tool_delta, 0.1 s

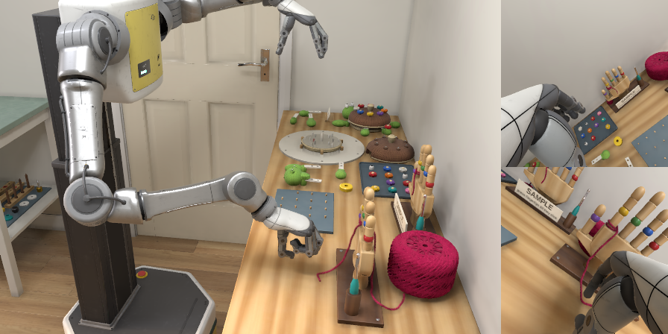R 121 691 951, 17 99 -3, 97 -17 -15, 15, tips 16 29 122, 18 72 124, 7 47 80, -11 43 71. L 141 292 1376, 0 100 0, -98 0 22, 104, tips 9 10 133, 25 -112 135, 6 -113 135, -11 -113 131. Base. Camera 731, 0 43 90, 100 0 0

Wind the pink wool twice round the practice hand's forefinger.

R499500478500500500509t499493500i499507500m500500500r500500500 L500500500 B500500500
